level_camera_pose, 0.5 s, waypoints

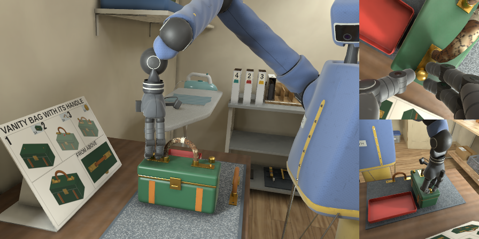R -68 334 830, 0 100 -1, 24 -1 -97, 14, tips 0 -18 176, 15 20 178, -15 18 177. Camera 496, 1 27 96, 100 -5 0
R483584458500600499524499403014t500500500i500500500m500500500

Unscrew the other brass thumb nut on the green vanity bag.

R484583458500600499447499415019t500497500m500502501
